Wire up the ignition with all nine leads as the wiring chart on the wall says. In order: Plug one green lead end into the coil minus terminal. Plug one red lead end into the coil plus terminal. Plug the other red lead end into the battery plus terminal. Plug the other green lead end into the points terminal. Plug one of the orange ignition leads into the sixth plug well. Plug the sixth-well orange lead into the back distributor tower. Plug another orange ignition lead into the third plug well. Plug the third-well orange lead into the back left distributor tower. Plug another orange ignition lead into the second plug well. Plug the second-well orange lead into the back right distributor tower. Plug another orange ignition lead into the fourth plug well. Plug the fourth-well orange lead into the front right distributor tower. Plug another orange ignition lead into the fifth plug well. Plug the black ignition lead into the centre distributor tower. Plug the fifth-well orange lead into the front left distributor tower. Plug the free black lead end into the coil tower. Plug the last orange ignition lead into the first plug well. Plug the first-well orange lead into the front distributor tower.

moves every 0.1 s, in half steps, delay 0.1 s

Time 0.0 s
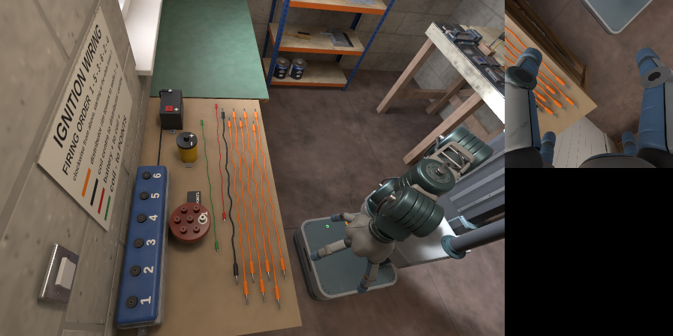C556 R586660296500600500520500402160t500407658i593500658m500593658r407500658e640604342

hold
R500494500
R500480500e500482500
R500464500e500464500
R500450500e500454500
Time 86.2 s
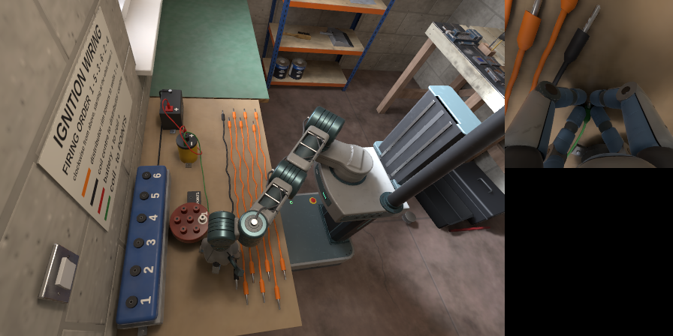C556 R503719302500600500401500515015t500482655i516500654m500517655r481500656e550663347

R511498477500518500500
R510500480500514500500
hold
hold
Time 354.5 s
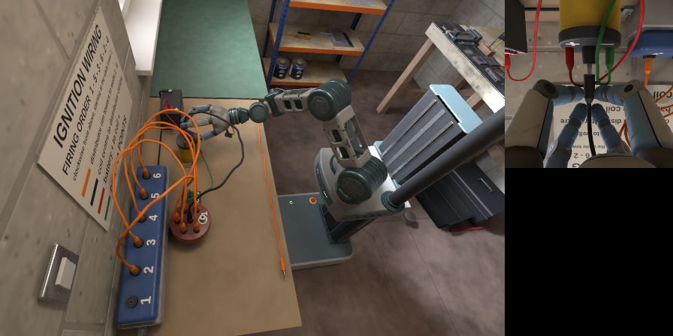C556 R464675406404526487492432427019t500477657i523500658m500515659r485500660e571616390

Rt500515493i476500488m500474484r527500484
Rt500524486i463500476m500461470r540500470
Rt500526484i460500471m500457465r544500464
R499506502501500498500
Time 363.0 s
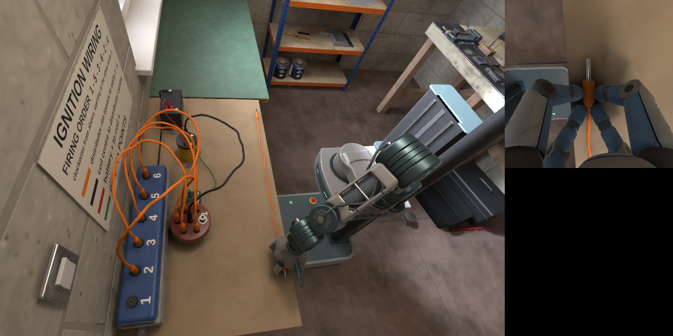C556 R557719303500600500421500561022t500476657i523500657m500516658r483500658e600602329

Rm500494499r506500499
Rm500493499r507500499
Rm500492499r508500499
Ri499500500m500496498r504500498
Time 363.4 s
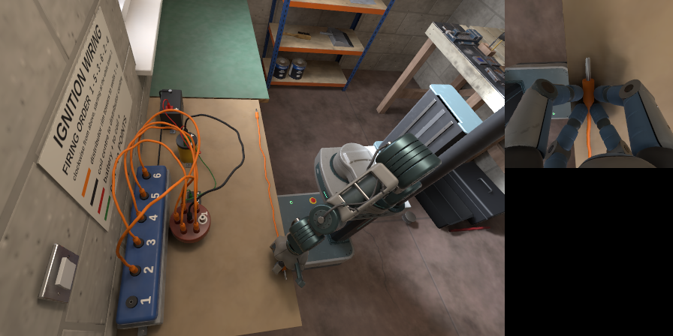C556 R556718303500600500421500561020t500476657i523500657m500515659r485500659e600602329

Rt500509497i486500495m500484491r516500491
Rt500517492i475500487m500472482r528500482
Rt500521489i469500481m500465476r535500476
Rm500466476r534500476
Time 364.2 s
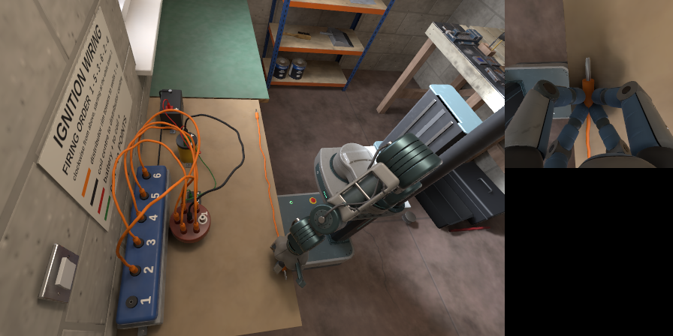C556 R556716303498600500420499560014t500480656i518500656m500513658r486500658e602600330

R488396497501474529500t500502500i496500498m500490495r510500495
R476390491504464538500
R462398486506460543500
R447414481510460545500t500504498i493500497m500488494r512500494
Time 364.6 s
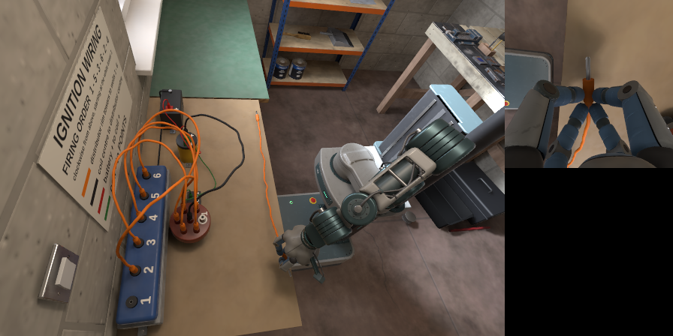C556 R551694301474597498411477540016t500479657i520500656m500513658r486500658e618593336

R435426478514460545500t500505498i492500497m500487494r513500494
R424438473518462546500t500506497i491500496m500486493r514500493
R414448467520464547500i489500495m500484492r516500492
R404458465522466546500t500505498i492500496m500487493r513500493
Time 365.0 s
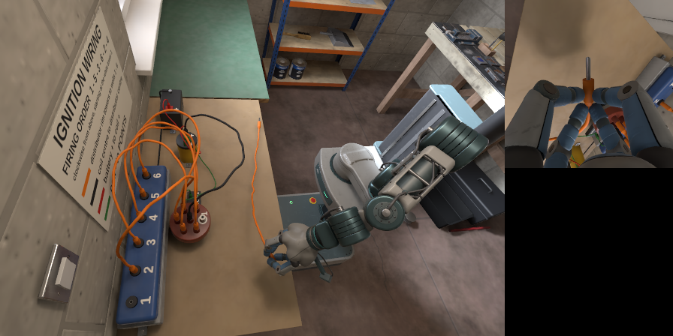C556 R535680296446584497417446511015t500479656i519500656m500513658r486500659e621593335

R394466462525468545500t500503499i494500498m500489495r511500495
R387474459527470546500
R384480455527472546500
R381486456528476544500e437546443
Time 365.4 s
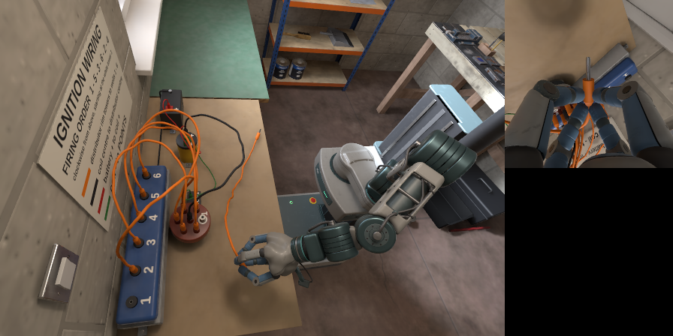C556 R512674287423563497438424483016t500479657i520500657m500513659r486500659e611598326

R379492457528478543500
R379498457530480543500
R377500456530484543500
R377506456531486542500
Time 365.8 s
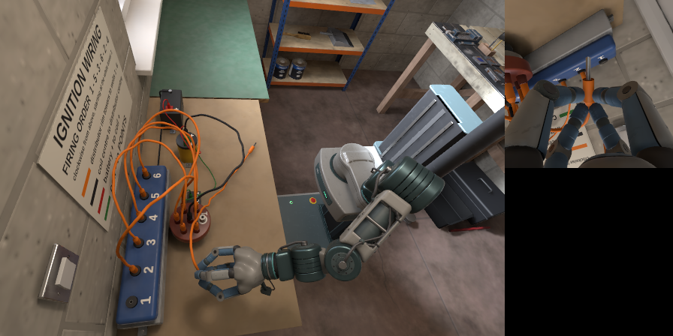C556 R487672278408539496466416458016t500479657i520500657m500513659r486500659e595610314

R377510456532488540500
R379516457532490540500
R381520461533492542500
R398522468529494536500
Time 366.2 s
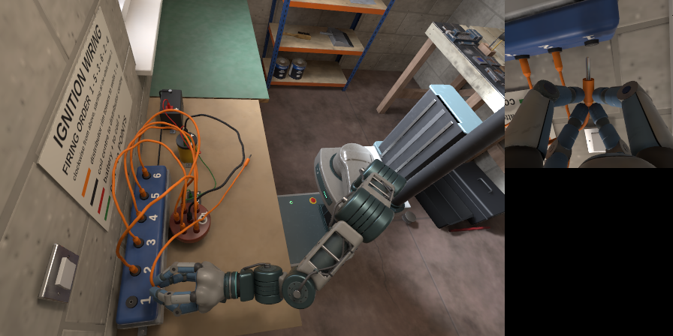C556 R462673269401513496492423437016t500479657i520500657m500513659r486500659e576631304

R421524480520496527500
R451518487512498517500
R478512494505498507500
R494504499
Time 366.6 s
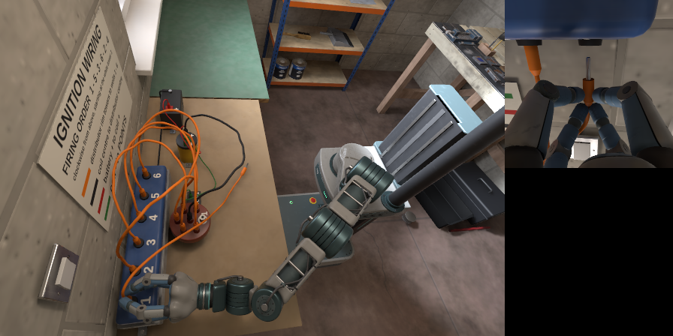C556 R451676266400500496503430429015t500479657i520500657m500513659r486500659e566647302

hold
hold
hold
hold
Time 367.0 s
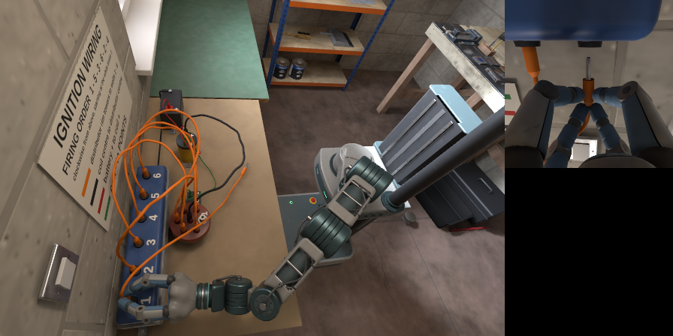C556 R451676266400500495503429429015t500479657i520500657m500513659r486500659e566647302

R498504499500500496500
R496508498500500491500
R498510499499500493500
R499510502
R500510500
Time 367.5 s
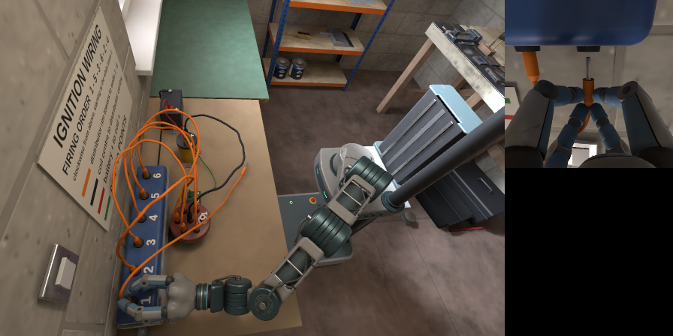C556 R450678266400504495500429429015t500479657i520500657m500513659r486500659e566646303

R500512500
R500518500
R499522502
R499524502501500498500
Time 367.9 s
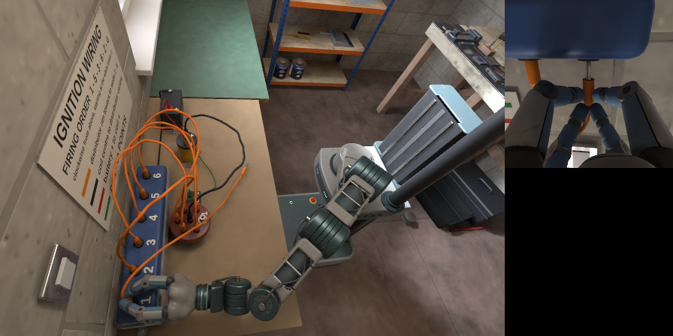C556 R450681266400504496500429430015t500479657i520500657m500513659r486500659e565649302

R500524500
R500522500500500496500
hold
hold
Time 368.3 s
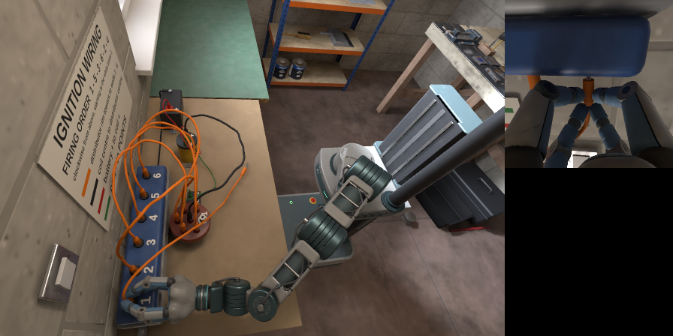C556 R450683266400505496500429430015t500479656i519500657m500514659r486500659e565650302

R500510500
hold
R500508500i495500498m500490495r510500495
R500502500t500500499i499500499m500499497r502500497
R500500500t500497501i504500500m500508498r493500498
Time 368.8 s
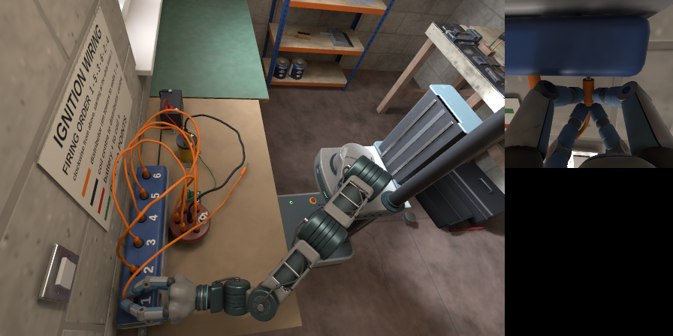C556 R450683266400505496500429430015t500479656i519500657m500514659r486500659e565650302

Rt500496501i505500501m500510499r490500499
R499498502502500496500i505500501m500510499r490500499
R497496501502500492500t500497501m500506500r494500500e505486504
R497494501502500487500t500499500m500502500r498500500
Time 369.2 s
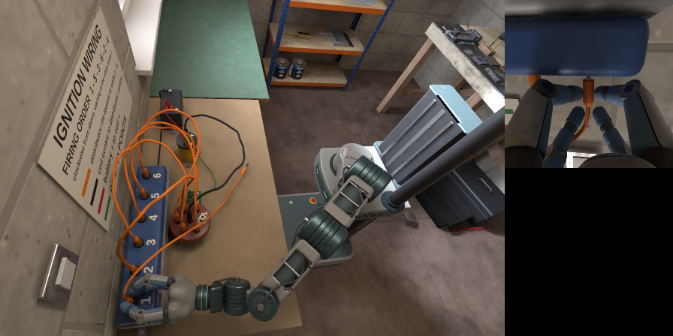C556 R450683266400507496498429429029t500476657i524500658m500524657r476500658e565648303

R498494499501500485500
R496496500501500485500
R495496502501500485500
R496494500501500485500
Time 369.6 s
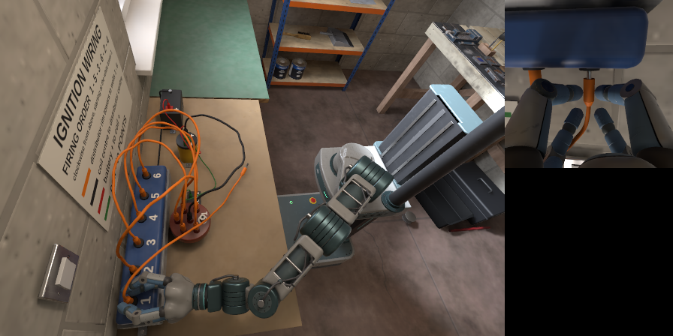C556 R449683266402517496491430429031t500475657i525500658m500525657r475500658e565643304

R497494501501500485500
R497496501501500489500
hold
hold
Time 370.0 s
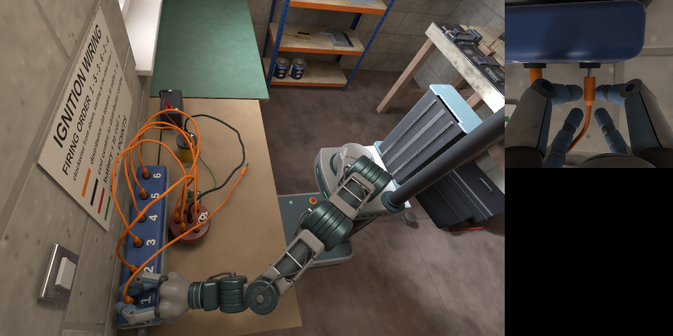C556 R449682266403526496485432428031t500475657i525500658m500525657r475500658e564640305

hold
hold
Rt500505500i494500500m500495500r505500500
hold
Rt500505500i494500500m500495500r505500500
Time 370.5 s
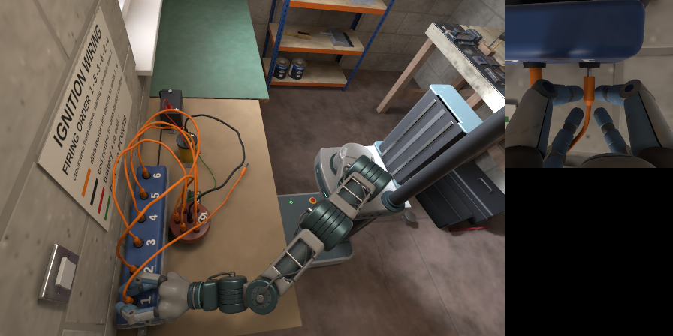C556 R449682266403526496485432428025t500478658i523500658m500522657r478500658e564640305

Rt500499500i500500499m500495500r505500500
Rm500495500r505500500
Rm500495500r505500500
Rm500495500r506500500
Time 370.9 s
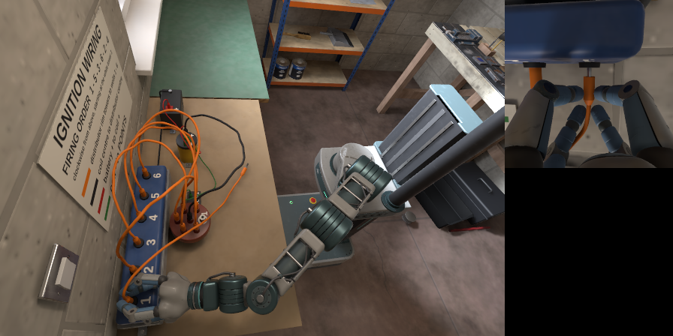C556 R449682266403526496485432428020t500477658i523500658m500516657r483500658e565640305

Rm500495500r506500500
R500502500m500494500r507500499
Rm500493499r503500499
Rt500501499i498500499m500496498r506500497
